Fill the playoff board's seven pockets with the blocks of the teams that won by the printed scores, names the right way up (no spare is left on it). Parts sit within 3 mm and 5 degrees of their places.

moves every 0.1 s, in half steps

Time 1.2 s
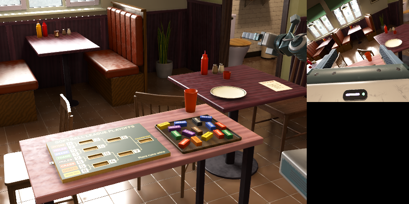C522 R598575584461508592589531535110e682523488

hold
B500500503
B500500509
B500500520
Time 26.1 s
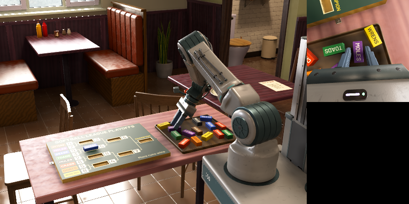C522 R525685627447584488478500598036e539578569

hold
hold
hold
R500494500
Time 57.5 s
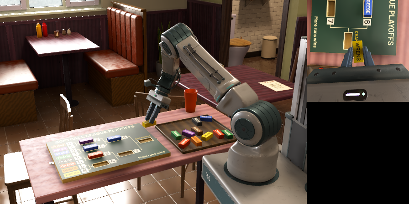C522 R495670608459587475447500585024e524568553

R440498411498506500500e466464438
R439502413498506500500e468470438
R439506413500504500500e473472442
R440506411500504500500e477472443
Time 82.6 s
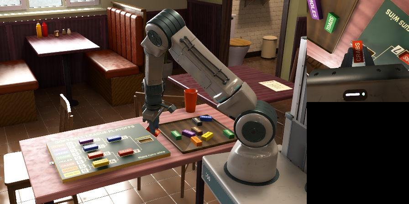C522 R503674596505595530458529414024e512552520

R481504501502472474500
R481504501500474473500
R482504500499474473500
R482504500497472472500e461540474
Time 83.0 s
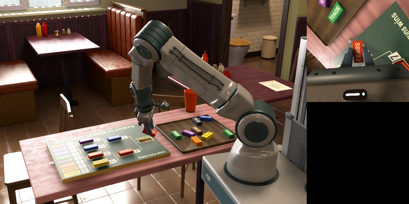C522 R499675596517593532482535408024e503560514

R484504500495472472500
R482506500492472473500
R482506500490474475500
R482506500488474474500
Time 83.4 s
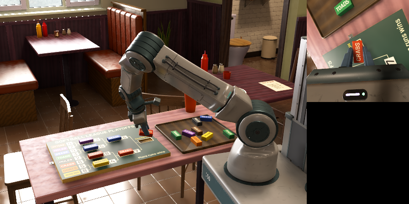C522 R495676596528591530507530405024e497567511

R482506498487474476500
R482506498485474478500
R482504500483474477500
R482506500481476479500
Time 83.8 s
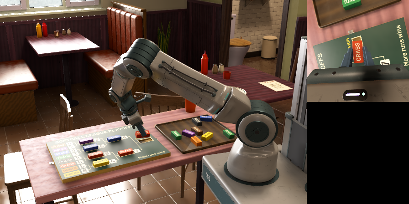C522 R491677596538588526529515406024e495573513

R482506500480476481500
R482504500481480485500
R482506498486486490500
R488504499493492496500
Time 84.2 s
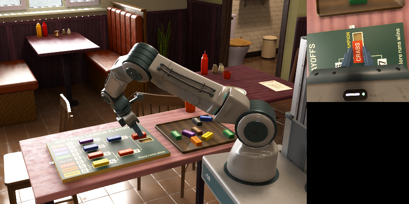C522 R488678596544587521541502409024e494577518

hold
R500500500
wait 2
R508502502
R517506506500500498500
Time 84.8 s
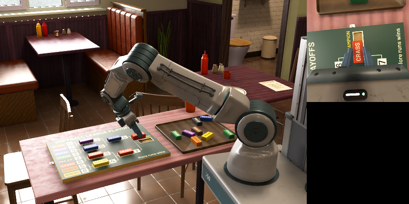C522 R488678596544587521543500410024e494577518

R528510511
R533514515
R528514511
R517512506
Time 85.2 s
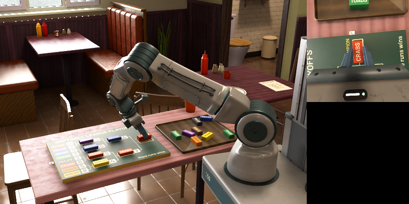C522 R494681598544587521543500410024e495577520

R508512502
R504514501
R502516500
R500516500
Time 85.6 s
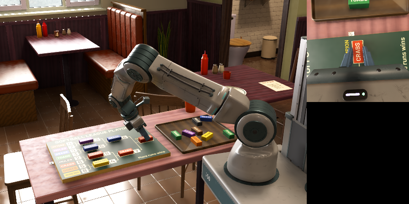C522 R495684598544587521543500410024e494579521

R500510500
hold
hold
R500508500500500500519
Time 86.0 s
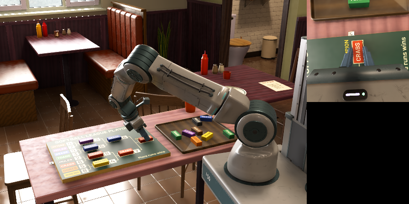C522 R495684599544587521543500410027e494579521

hold
hold
hold
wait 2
R500488500
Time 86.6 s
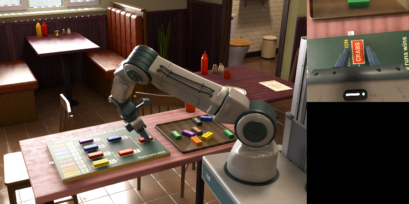C522 R495685598544587521543500410043e494580522

R500470500500500500540
R505442495500500500540e511462480
R512422486500500500540e518444469
R524410469500500500537e527426457
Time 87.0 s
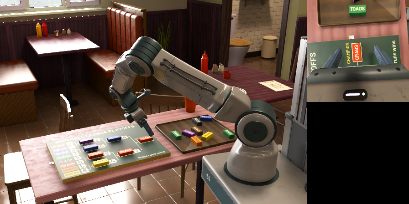C522 R496672597544587521543500410083e496572518

R536410453500500500500e534418447
R542416449
R538428454
R529448466
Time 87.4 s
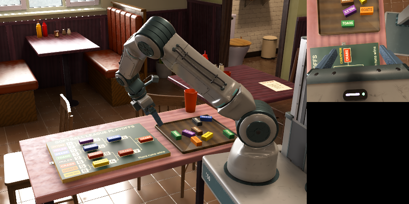C522 R504656587544587521543500410110e504556507

R517468480
R506486491
hold
R500500500
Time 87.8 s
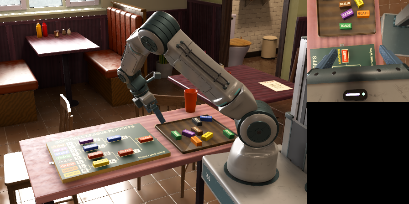C522 R505653585544587521543500410110e507552505

hold
hold
hold
hold
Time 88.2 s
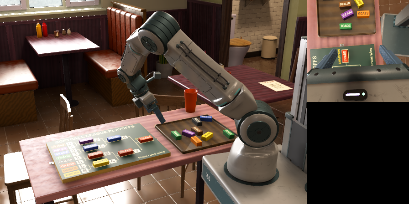C522 R506653585544587521543500410110e507552505

hold
hold
hold
hold
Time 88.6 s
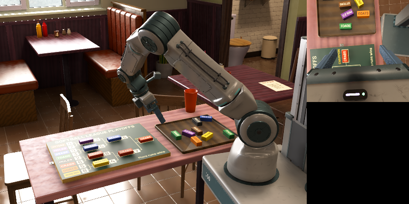C522 R506653585544587521543500410110e507552505

done
